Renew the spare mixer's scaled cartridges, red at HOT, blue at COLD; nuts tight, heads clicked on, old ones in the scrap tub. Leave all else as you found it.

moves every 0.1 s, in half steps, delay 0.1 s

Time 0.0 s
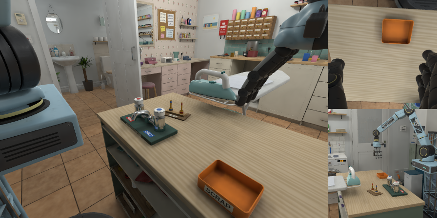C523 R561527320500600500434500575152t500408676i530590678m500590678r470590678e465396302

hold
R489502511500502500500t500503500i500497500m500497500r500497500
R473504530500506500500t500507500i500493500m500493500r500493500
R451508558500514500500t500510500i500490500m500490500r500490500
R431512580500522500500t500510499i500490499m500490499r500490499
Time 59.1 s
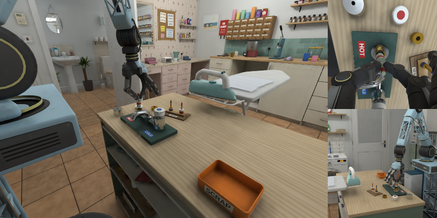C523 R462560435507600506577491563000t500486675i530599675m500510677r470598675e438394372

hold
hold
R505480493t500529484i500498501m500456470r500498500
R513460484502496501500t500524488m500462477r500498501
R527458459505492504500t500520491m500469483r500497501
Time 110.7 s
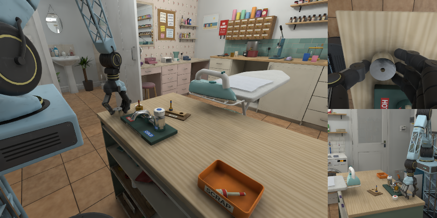C523 R428587449500600500578500563047t500465676i530532678m500536678r470532678e412411406

Rt500509497m500492498
Rt500509498i500496499m500489498r500496499
Rm500487498
Rr500497500
R500496500
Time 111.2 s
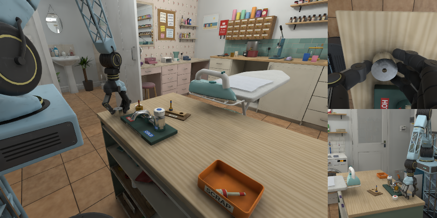C523 R428587449499600500578500563046t500468675i530527677m500537678r470528677e412411406

R503478499i500499500
R505456498
R521430491t500507499m500489498
R536412484t500506499m500490498
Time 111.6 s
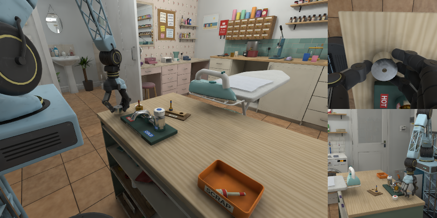C523 R428580448499600500578500563046t500468675i530527677m500537679r470526677e411406399

R551402480i500501500r500501500e500446420
R559404476t500505499m500491498e503450422
R559424476498500499500t500504500i500502501r500502501e513464436
R564448476
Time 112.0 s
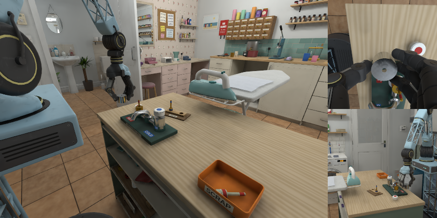C523 R439560444499600501578500563046t500467675i530527677m500537679r470527677e413395383

R577472470t500504499m500490498r500501500
R589488465i500501500m500492499r500501500
R585500465t500503499i500501500m500493499
R562504473r500501500
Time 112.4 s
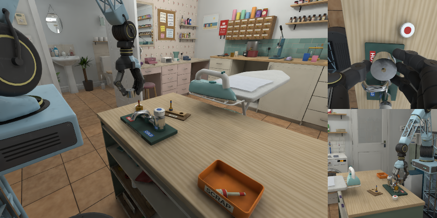C523 R453555438500600500578500563047t500466676i530529677m500536678r470528677e418394379

R531504487t500504499m500491498
Rt500505499
R502500501t500506499i500499500r500499500
hold
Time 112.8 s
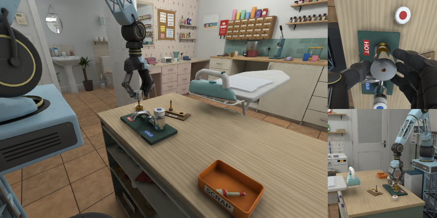C523 R462556435499600500578500563047t500466676i530529677m500536678r470529678e422394378

Rt500507499m500491499
hold
R498502499t500505499m500492499
R498516499t500503499i500501500m500493498r500501500
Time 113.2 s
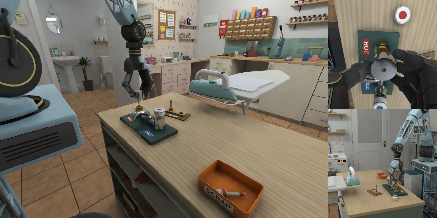C523 R462556435500600500578500563046t500467676i530528677m500537679r470528677e422394379

R496532499t500502499
R496546499i500502500r500502500
R498546499m500493499r500501500
R500540500t500506499i500499500m500492499r500499500
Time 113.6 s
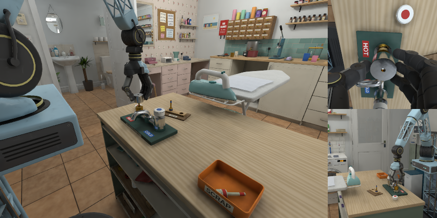C523 R461563435500600500578500563047t500465676i530530677m500536678r470529678e425398385

R502532501t500510498i500497500m500490499r500497500
R499532497t500511497i500496499m500490498r500497499
R500534500t500509498m500489498
R500530500t500506499i500499500m500491498
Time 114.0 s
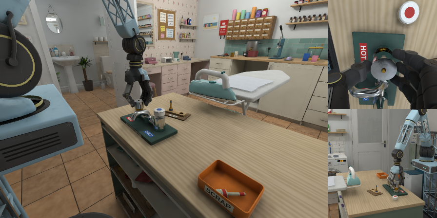C523 R461570435500600500578500563046t500467676i530528677m500536679r470527677e427400389

R500522500t500504500i500502501r500501501
Rt500503500m500492499r500502501
R500504500i500502501m500493499r500503501
Rt500503499i500502500
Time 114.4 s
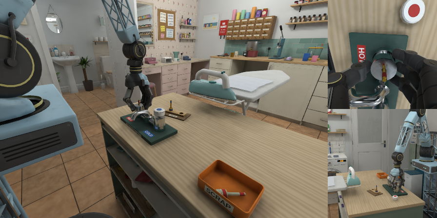C523 R461575435500600500578500563047t500466676i530528678m500536679r470528678e429403393

Rt500502499
Ri500501500m500495499
R501500498t500501500i500499500m500499500
R500502500t500501500i500499500m500501500
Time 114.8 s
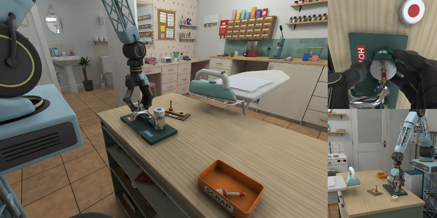C523 R461575435500600500578500563048t500465676i530529678m500536679r470529678e429403393

R500502500t500499500i500500501m500501500
R500498500i500501500m500501500r500501500
R501480498t500499500i500502500m500501500r500502500
R500458500t500497500i500504500m500503500r500504500
